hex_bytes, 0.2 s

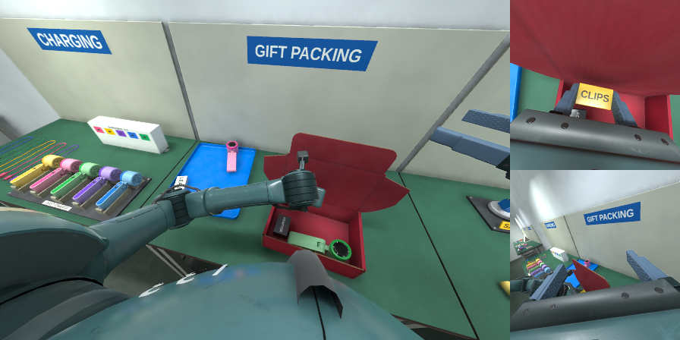R 328 141 242, -51 8 86, 86 1 51, 110. L 140 425 322, 25 80 55, 91 0 -41, 57. Base. Camera 1353, 0 71 71, 100 0 0

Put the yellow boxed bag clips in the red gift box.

8008008008008008000007DD85F88485D8067947EC800800800
